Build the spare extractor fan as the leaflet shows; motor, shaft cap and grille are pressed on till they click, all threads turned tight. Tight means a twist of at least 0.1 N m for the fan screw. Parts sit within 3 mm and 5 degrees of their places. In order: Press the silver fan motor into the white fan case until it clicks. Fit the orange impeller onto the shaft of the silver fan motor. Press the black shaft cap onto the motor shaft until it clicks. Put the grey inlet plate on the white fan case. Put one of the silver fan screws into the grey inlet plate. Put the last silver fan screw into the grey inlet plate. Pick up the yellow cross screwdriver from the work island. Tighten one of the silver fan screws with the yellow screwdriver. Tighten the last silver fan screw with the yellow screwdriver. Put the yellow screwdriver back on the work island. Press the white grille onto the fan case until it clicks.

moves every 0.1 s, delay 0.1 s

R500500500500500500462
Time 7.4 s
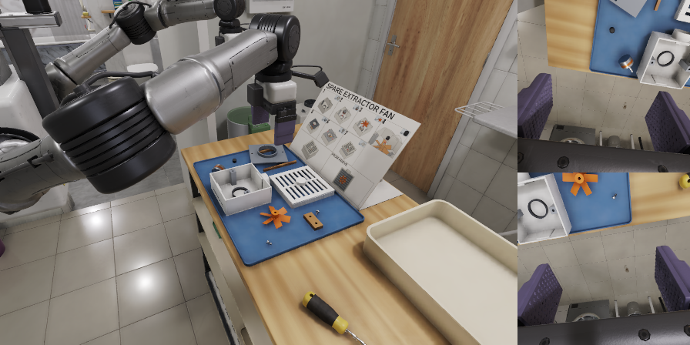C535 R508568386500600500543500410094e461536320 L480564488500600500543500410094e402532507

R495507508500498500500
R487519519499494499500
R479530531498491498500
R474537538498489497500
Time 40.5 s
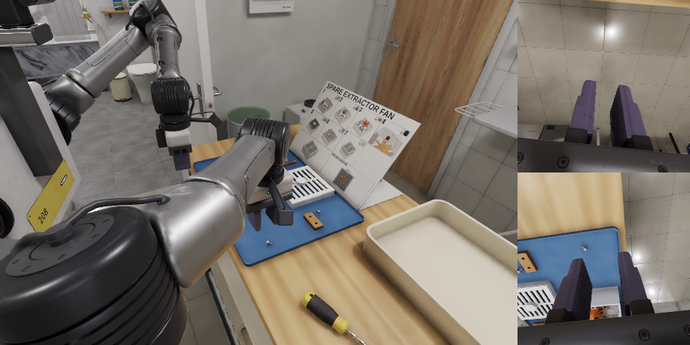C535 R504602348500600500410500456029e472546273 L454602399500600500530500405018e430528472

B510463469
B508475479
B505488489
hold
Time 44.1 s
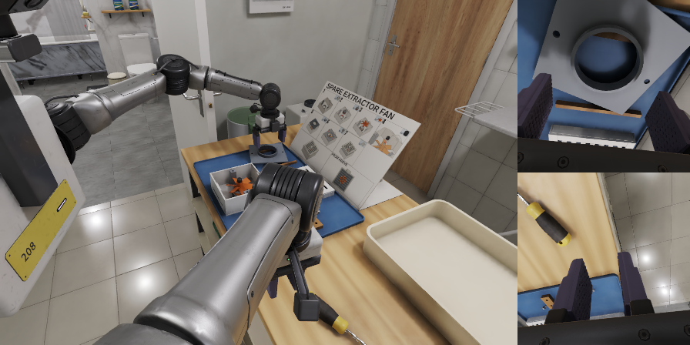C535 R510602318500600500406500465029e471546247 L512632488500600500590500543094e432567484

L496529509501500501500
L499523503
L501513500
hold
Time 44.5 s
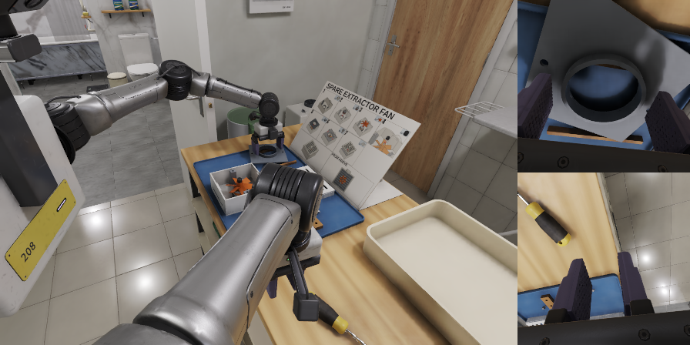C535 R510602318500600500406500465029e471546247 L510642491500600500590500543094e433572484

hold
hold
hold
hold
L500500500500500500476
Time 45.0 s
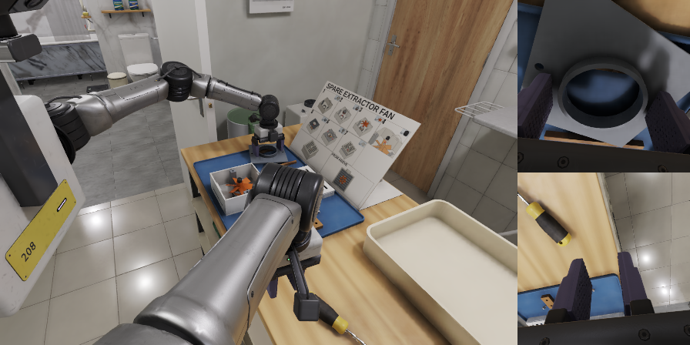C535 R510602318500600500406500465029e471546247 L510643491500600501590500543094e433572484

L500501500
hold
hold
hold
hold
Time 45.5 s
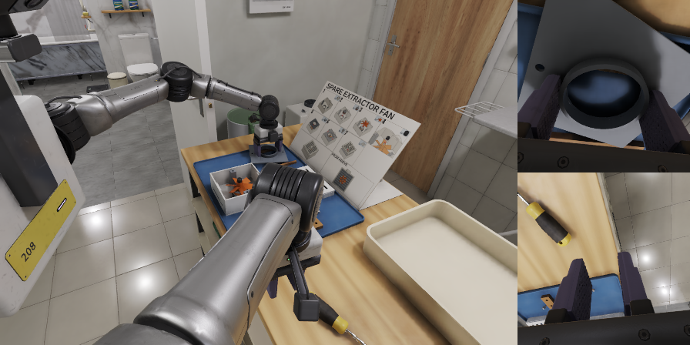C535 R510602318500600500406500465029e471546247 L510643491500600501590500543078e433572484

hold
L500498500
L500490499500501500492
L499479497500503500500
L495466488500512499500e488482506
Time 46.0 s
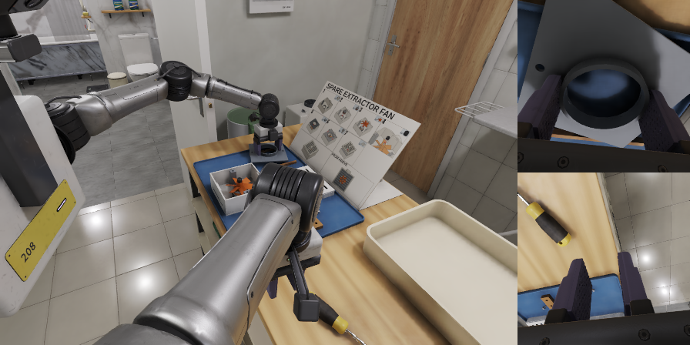C535 R510602318500600500406500465029e471546247 L510641490500600501591500542078e432572484

L490460475499522499500
L485470461499527499500
L481484450500529499500
L479493445500530499500e489493505
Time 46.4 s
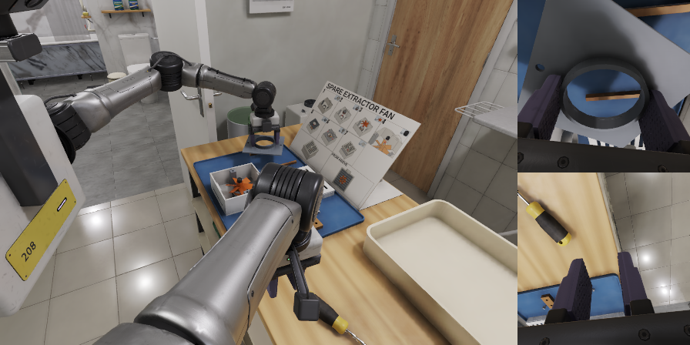C535 R510602318500600500406500465029e471546247 L506627478502600500599498512078e426565487

L478496445500530499500
L479497445500530499500
L479497444500530499500
L479497444500530499500e504494497
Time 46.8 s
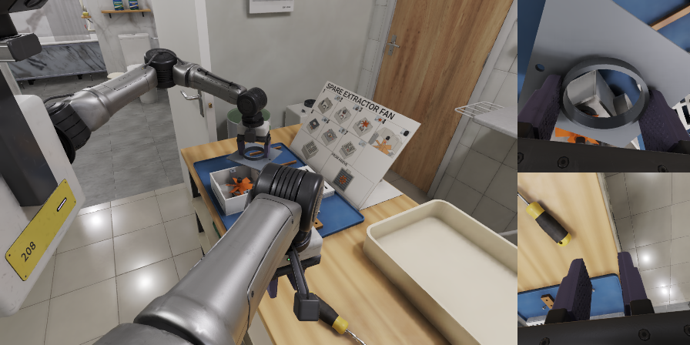C535 R510602318500600500406500465029e471546247 L497626455504600500595497469078e422563489

L479497445500529499500e509493494
L481499450500527499500e511494493
L484502459500523499500
L490507475500514500500
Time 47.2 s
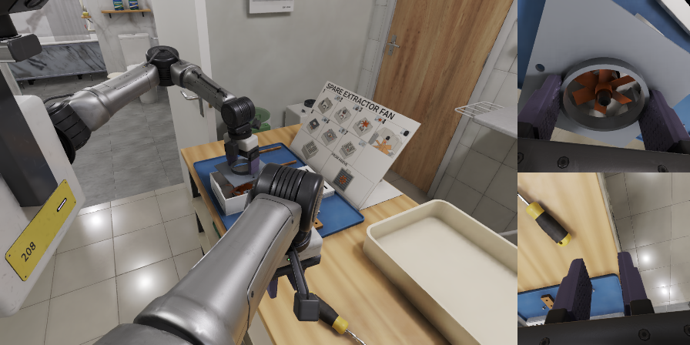C535 R510602318500600500406500465029e471546247 L488625434505600499575495434078e425561487

L497510491
L500508499500500500500
hold
hold
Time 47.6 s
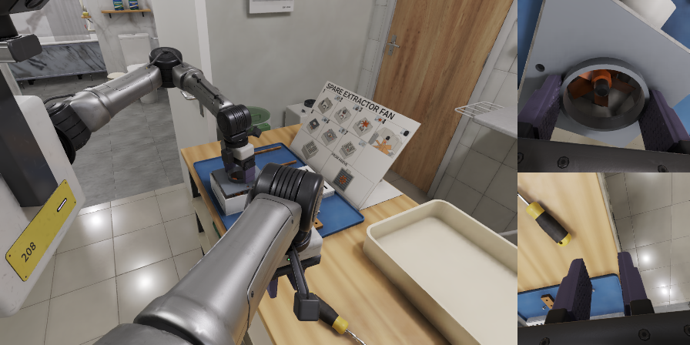C535 R510602318500600500406500465029e471546247 L487628430505600499569495428077e428562486

hold
hold
L500499499500500499500
L500503499
L500506499
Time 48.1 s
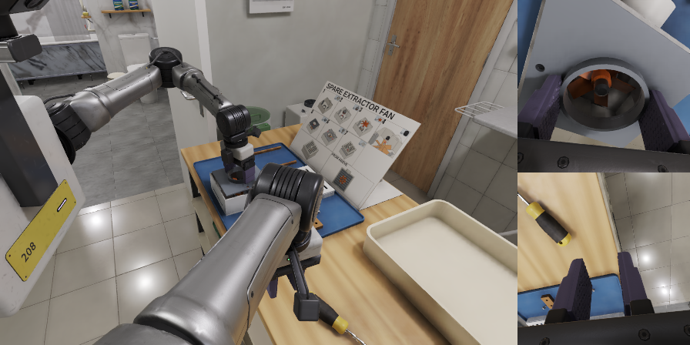C535 R510602318500600500406500465029e471546247 L487628429506600499569495428077e427562486

L498506501
L497502501
L497502501501501502500
L499503500501501504500
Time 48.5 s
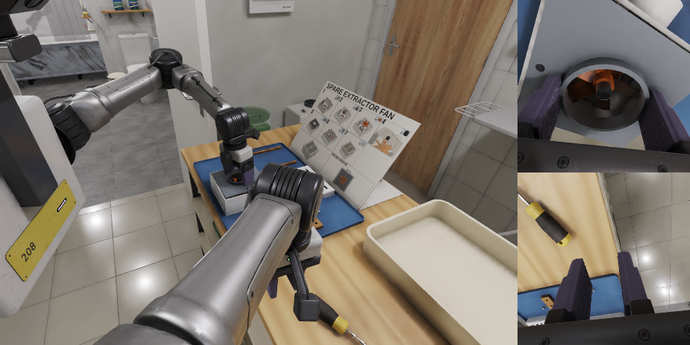C535 R510602318500600500406500465029e471546247 L486630429506600499569495428077e427563486

L501503500501500504500
L502502500501500503500
L501502500
L500502500
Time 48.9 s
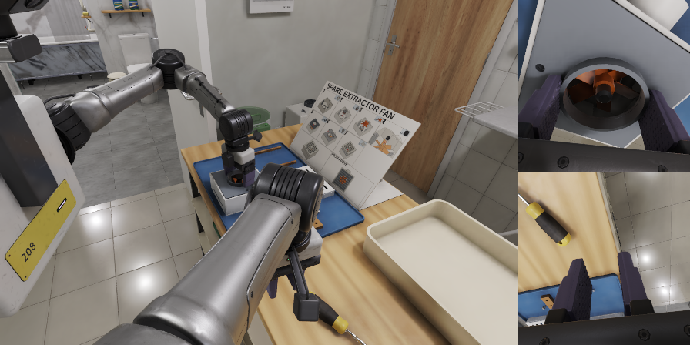C535 R510602318500600500406500465029e471546247 L486631429501600500569500428077e429562485

hold
hold
R498505511500491500495 L500500500500500499515
R496511522500482500500
R494515531500474500500
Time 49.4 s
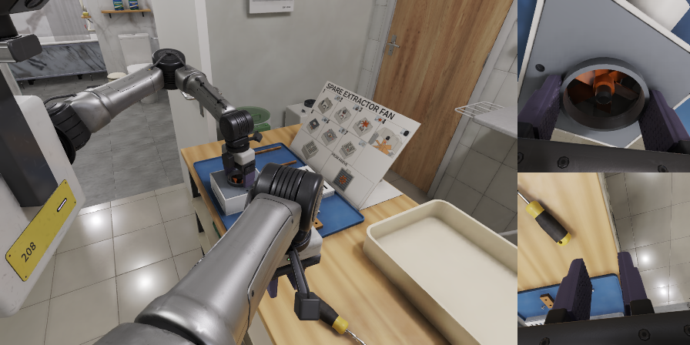C535 R510603320500600500408500461029e471546248 L486631429501600500569500428077e430563484

R494517535500471500500
R494518537500469500500
R494518538500469500500e513508530 L500498500
R494518538501469500500 L501490500500502500500
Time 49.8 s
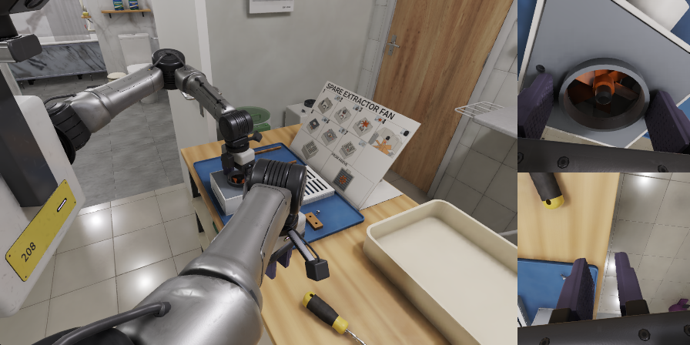C535 R507610334499600500431499428024e478551259 L486631429501600500569499428092e430563485

R494518537500469499500 L505483499501507500500
R493518537500469500500 L519487496502525499500
R493517537500469500500 L533495492504544499500e525494482
R494518536501469500500 L541502490506553499500e531496477
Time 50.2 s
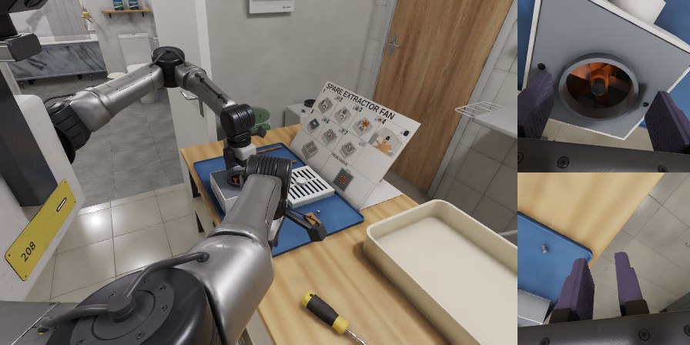C535 R504617350500600500470500405024e482555273 L489626429502600502557500418092e431561483

R494518537501469500500 L542503490506555499500e530498476
R494518537500469500500 L541504490507556500500e529503476
R494517536500470499500 L541503491507556501500e529504474
R495514530500475499500 L541504491508556502500e527503473
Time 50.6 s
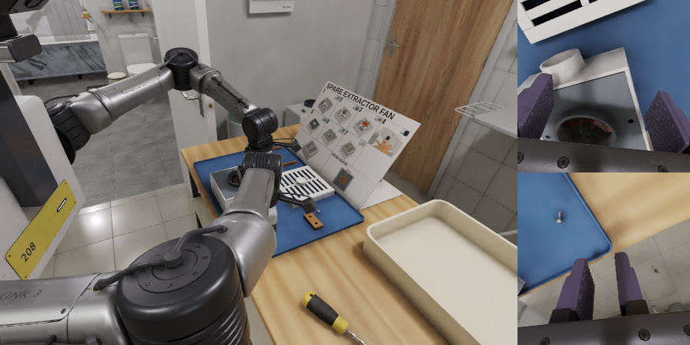C535 R502625365499600500515500401024e485562287 L507627425506600507482508402092e444560473

R496511522500481500500 L542504490509556502500e525502472
R497506512500489500500 L541504490509555502500
L542503490509555502500
L542503490510555503500
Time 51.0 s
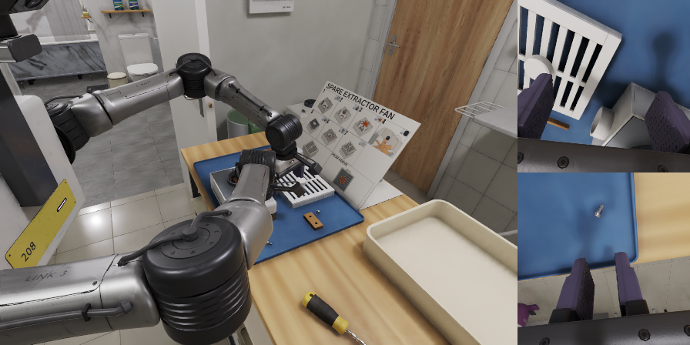C535 R500630375500600500543500410024e485566297 L524629421510599512417515447092e455562461

L542503490511555504500e522507466
L541505491512555505500e522508463
L539506491513553505500e519512464
L532509493511544505500e516513467
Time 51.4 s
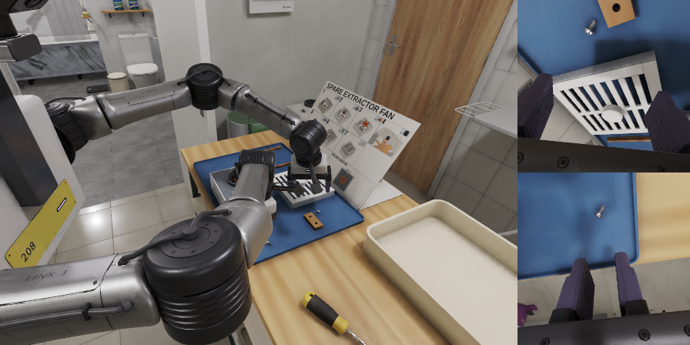C535 R500630375500600500543500410024e485566297 L541630416515597517404511525092e465566447

L524509495508533504500
L513506498505519502500
hold
hold
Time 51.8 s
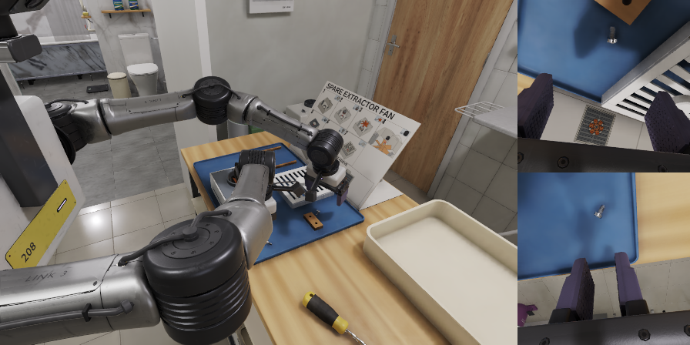C535 R500630375500600500543500410024e485566297 L552633414518596520427500568092e470571436

hold
hold
hold
R500505506500521500500 L499491516500500500460
R500511511500543500500 L497481532500500500460
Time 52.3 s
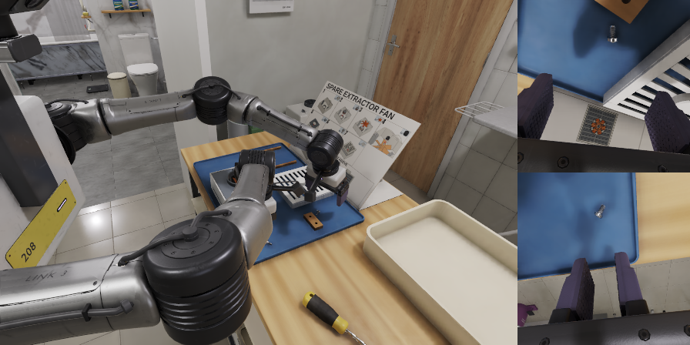C535 R500630375500600500543500410024e485566297 L552633414519596520428500569092e470571436

R499513516501553500500e498501515 L497475543500500500460
R498512515501550500500 L497475541500500500460
R499507507500532500500 L496477539500500500460
R500503502500512500500 L496478536500500500460
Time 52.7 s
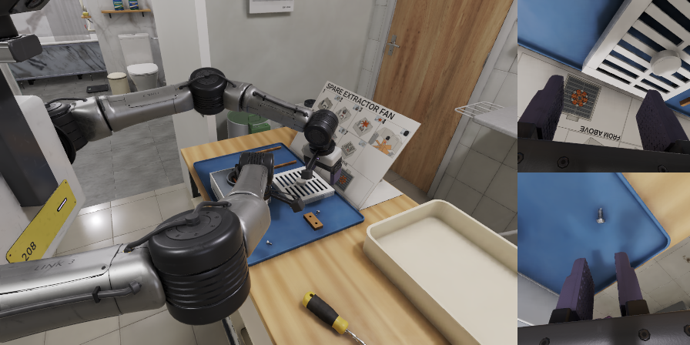C535 R500634380500600500486500401024e485567303 L551626427519596520428500569074e465566446

R501500500500502500500 L498486523500500500464
L500495508
Le500497499
hold
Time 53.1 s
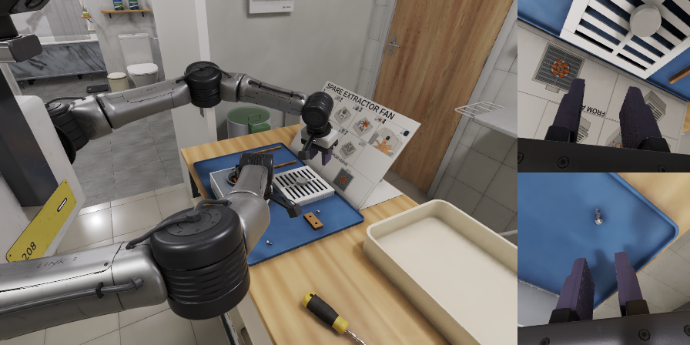C535 R500635381500600500467500406024e485567303 L550618439519596520428500569033e462564451

hold
hold
hold
R506514497500498500500
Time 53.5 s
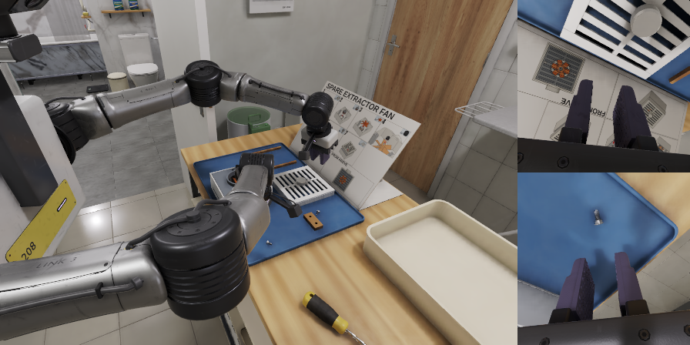C535 R500635381500600500467500406024e485567303 L550618439519596520428500569024e462564451

R512528495500496500500
R509531496
R503524499500498500500
R500513500
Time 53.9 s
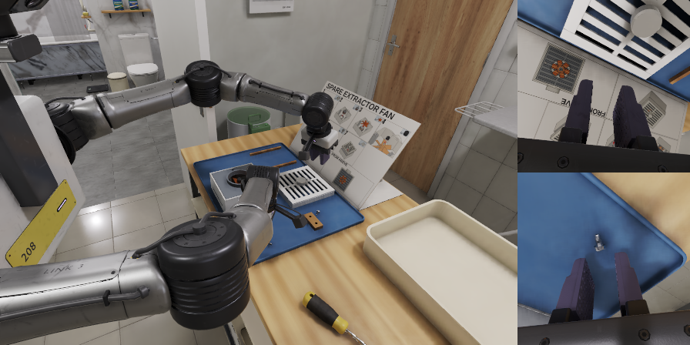C535 R503644379500600500470500404024e485573304 L550618439519596520428500569024e462564451

hold
hold
R501500500500500500476
R500501500
hold
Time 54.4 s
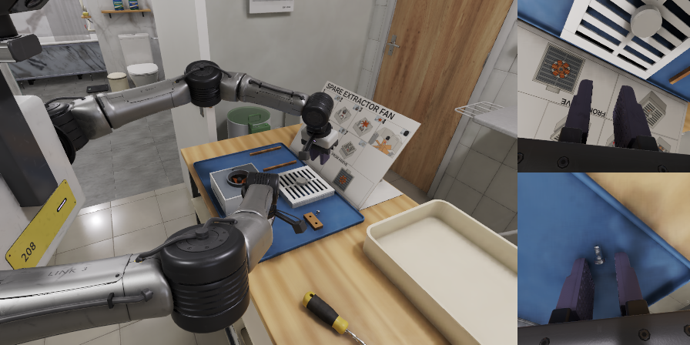C535 R503647379500600500472500404024e485575304 L550618439519596520428500569024e462564451

hold
hold
hold
hold
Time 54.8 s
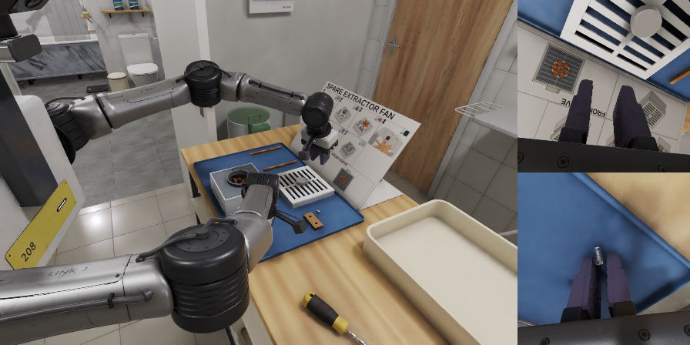C535 R503647379500600500472500404010e485575304 L550618439519596520428500569024e462564451

R500499500
R500490501501501500500
R499481505503502503500
R494475520512508514500
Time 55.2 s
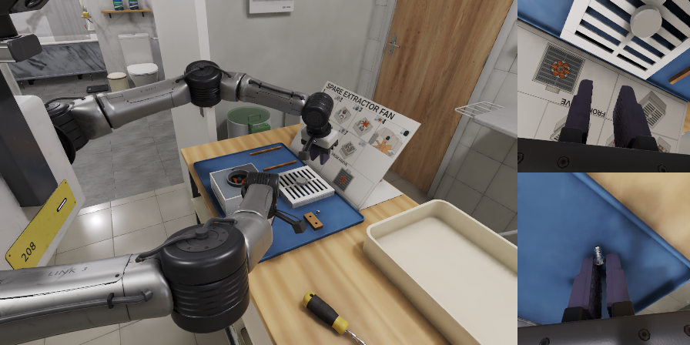C535 R503646380500600500471500404009e485574304 L550618439519596520428500569024e462564451

R488474536523515526500
R484475545528518533500
R484475547529518535500
R485474547527517538500
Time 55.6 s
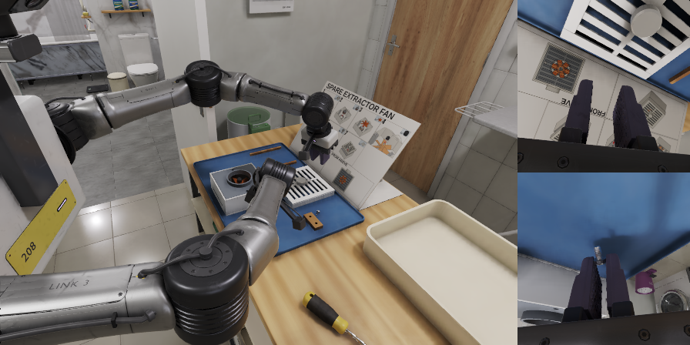C535 R499635392472591529452513413009e485581302 L550618439519596520428500569024e462564451

R486473546526515540500
R486475544524512540500
R488479540522511537500
R493493525514507524500
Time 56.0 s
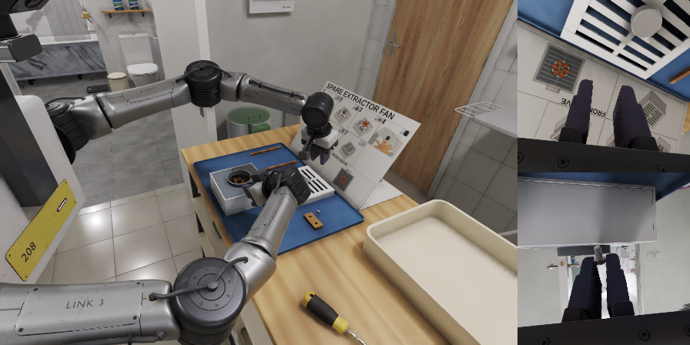C535 R493624411442548566428508431009e481600309 L550618439519596520428500569024e462564451

R497506509
R499507501
hold
hold
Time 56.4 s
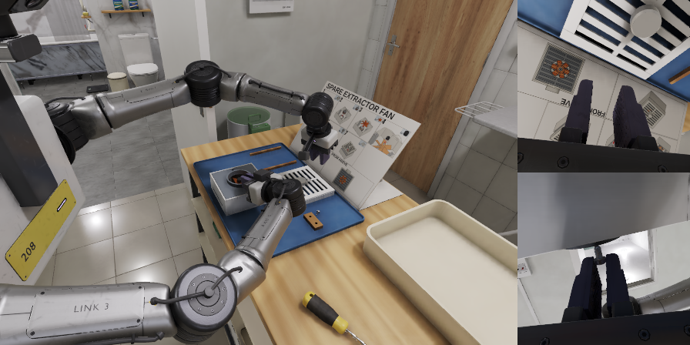C535 R491624417438527574423500436009e477608313 L550618439519596520428500569024e462564451

hold
hold
hold
R500501500
R500503500
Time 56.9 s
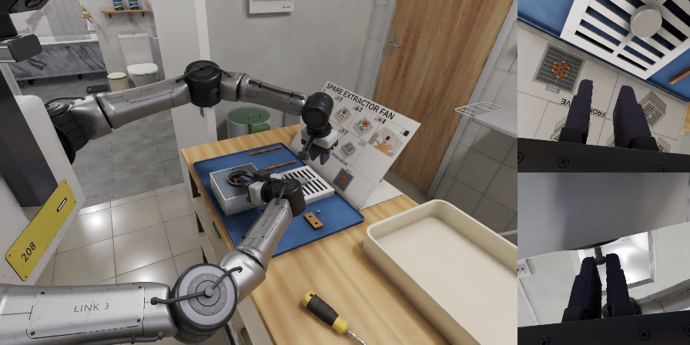C535 R491624417438527574423501436009e477608313 L550618439519596520428500569024e462564451

R500504500
R500505500
R500505500
R499505500
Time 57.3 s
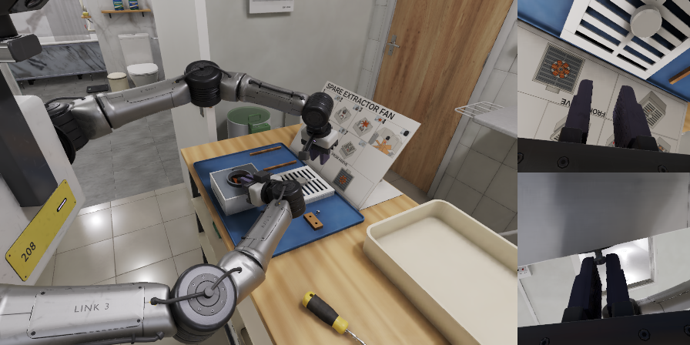C535 R491625417438527574423500436009e477609314 L550618439519596520428500569024e462564451

R499504500
R500502500
hold
hold
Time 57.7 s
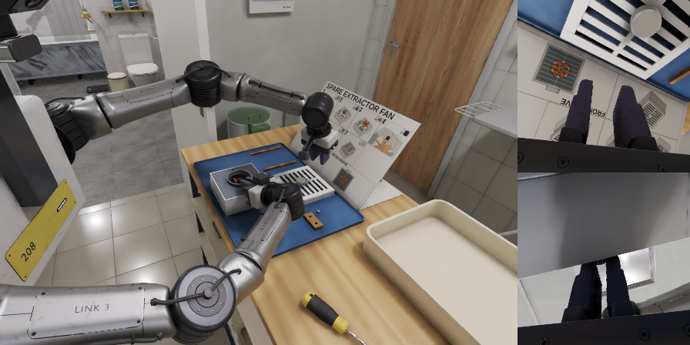C535 R491627417438527574423500436009e477610314 L550618439519596520428500569024e462564451

hold
hold
R501498501
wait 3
R500499500500500500521
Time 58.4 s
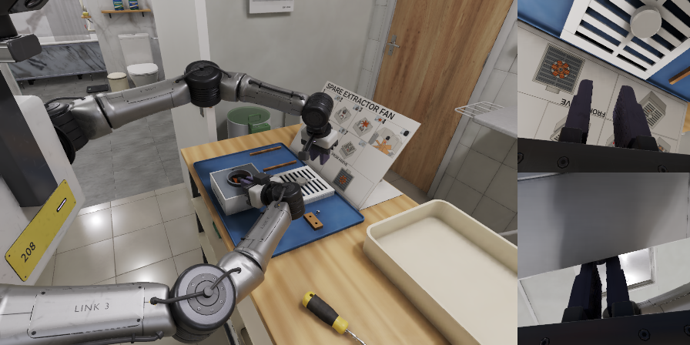C535 R491627418438527574423500436009e477609314 L550619439519596520428500569024e462564451

R500499500
hold
R500500500
hold
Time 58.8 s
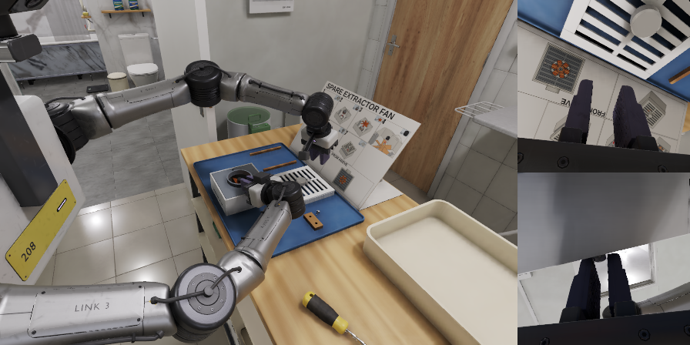C535 R491626418438527574423500436016e477609314 L550618439519596520428500569024e462564451

R500499500 L500501498
R500491499500500501500 L501506490
R503484494496502502500 L502512479
R515489477482510509500e514478472 L503518470
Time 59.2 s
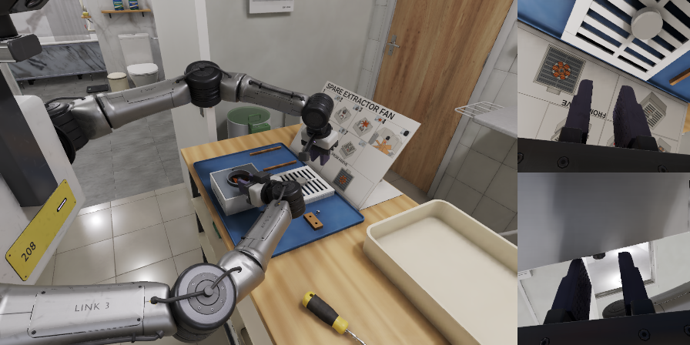C535 R491625418438527574423500436030e477608314 L550619438519596520428500569024e463564450

R527500457468518516500 L503521465
R534507445460522519500 L504522463
R534509443459522520500 L503521463e511510478
R533509445459524520500 L502518471e509507480
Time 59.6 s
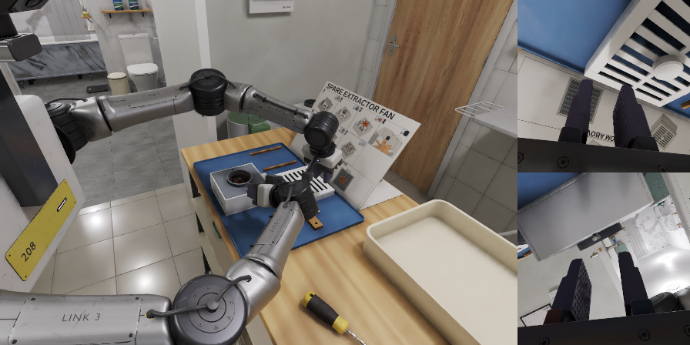C535 R500623403447545572416464461030e483597299 L551627424519596520428500569024e467568443

R533509445460526519500 L502513479
R534508444463531516500 L501507488
R535508444465535513500
R534509444466538511500e499463480
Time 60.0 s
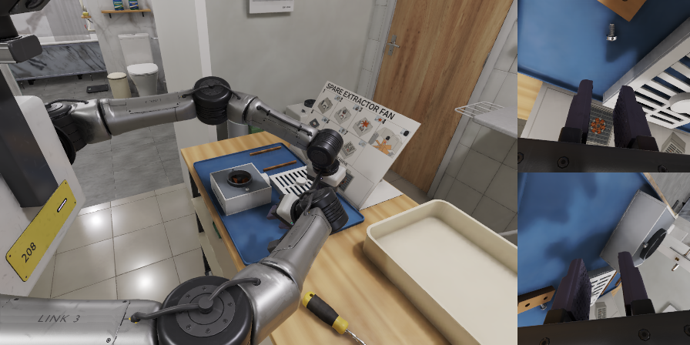C535 R514627379457569558427436523030e486582288 L552633414519596520428500569024e470571437

R534509444467538510500
R534508443469539509500
R534508443471541507500
R534507444474544502500
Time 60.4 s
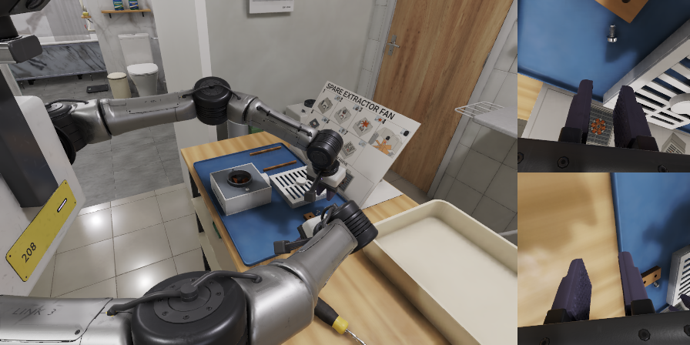C535 R529631355472588539467453582030e486569281 L552633414519596520428500569024e470571437

R535507444477546498500
R534507443478547496500e498492488
R533507444479545496500e500505490
R527506454483538496500e501508495
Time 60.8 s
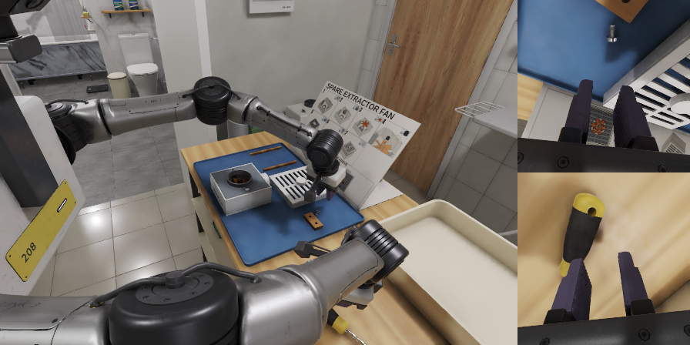C535 R543634331492598518528485595030e484562277 L552633414519596520428500569024e470571437

R520504466487529497500e501508500
R511502482492516498500
R504501494
hold
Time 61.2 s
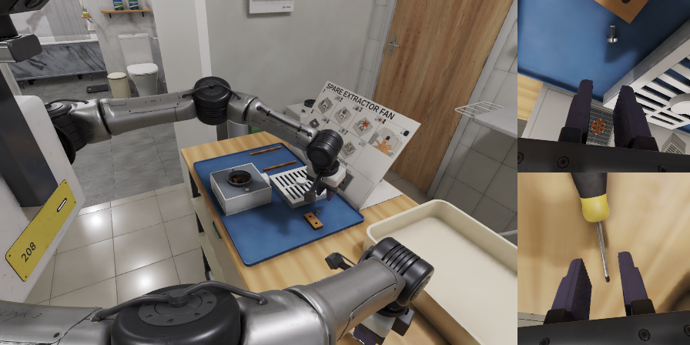C535 R552635316500600500565500576030e485565276 L552633414519596520428500569024e470571437

R500500500500500500500
L499503499500498500500
R500500501 L494515496500490500500
L490527492500484500500
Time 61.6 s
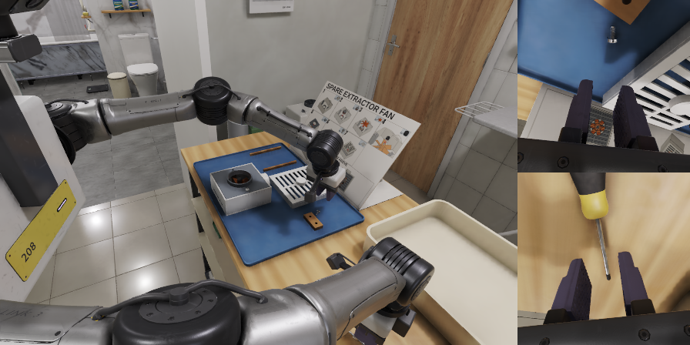C535 R552635315501600500566500575030e485565276 L551634414519596520426500567024e470571437

L491530493500487500500
L496524497
L500513501
hold
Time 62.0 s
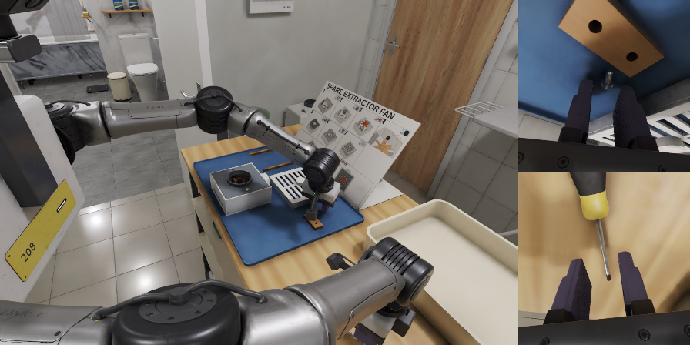C535 R552635315501600500566500575030e485565276 L549645412515596523417500555024e471576435

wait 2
L500500500
Re500500500 Le499510503
Le496519507
Le497522506
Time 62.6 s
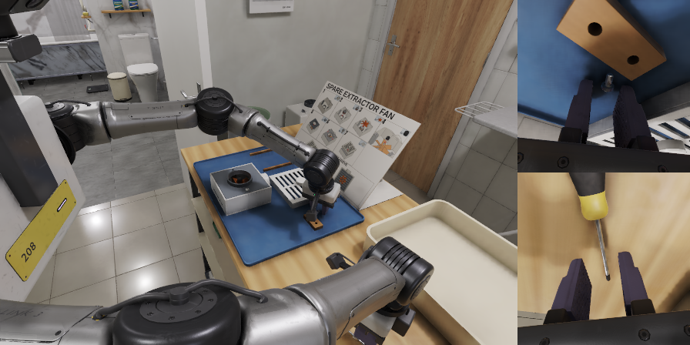C535 R552635316501600500566500575030e485565276 L549646412515596523417500556024e470579435

Le497522504
Le498521502
Le497522501
Le498521499
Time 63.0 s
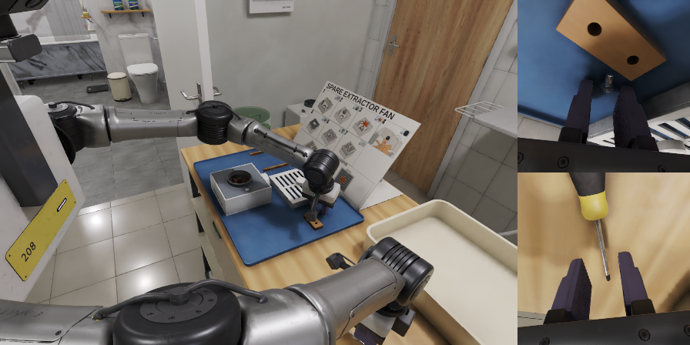C535 R552635316501600500566500575030e485565276 L549646412515596523417500556024e469588437

Le497522498
Le498522496
L500500500e497522495
Le498521493
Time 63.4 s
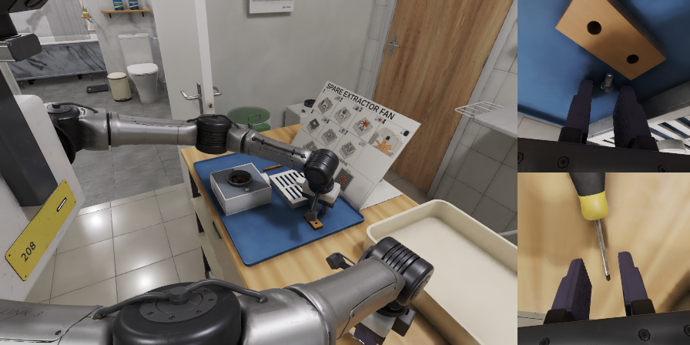C535 R552635316501600500566500575030e485565276 L549646412515596523417500556024e468597436

Le497520492
Le497520491
L500500500500500500476e498515492
L500501500
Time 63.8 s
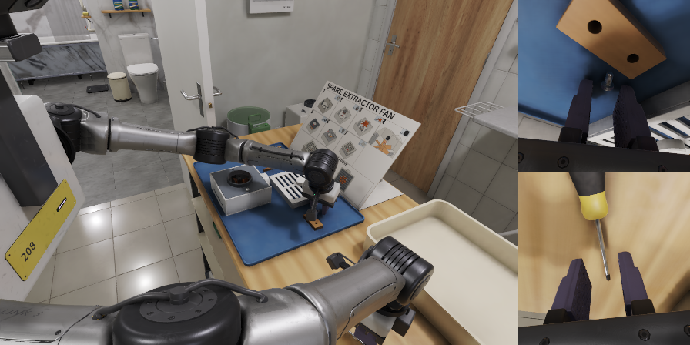C535 R552635316501600500566500575030e485565276 L549646412515596523417500556024e466605433

hold
R500500500
hold
hold
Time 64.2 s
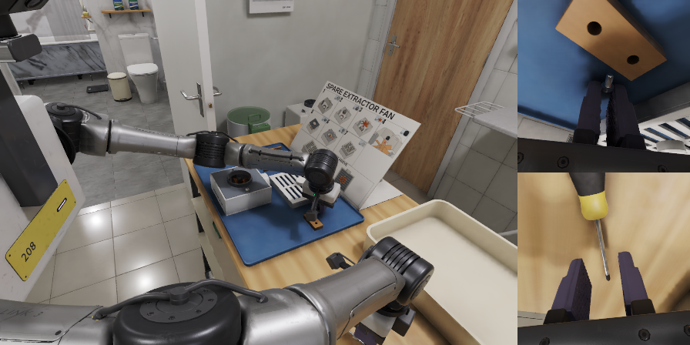C535 R552635316501600500566500575030e485565276 L549646412515596523417500556010e466607432

hold
hold
L500495500
L500485500500500499500
L497470502498507495500
